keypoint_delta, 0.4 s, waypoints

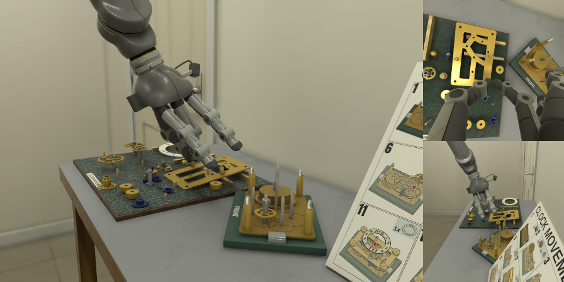R -40 178 682, 41 91 8, 55 -18 -81, 0, tips 0 -13 176, 30 111 168, 0 7 178, -30 111 168. Base. Camera 267, 0 22 97, 100 -1 0

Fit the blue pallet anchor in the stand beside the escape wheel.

R426514483506456598515462604t500502499i500500499m500497499r500500499
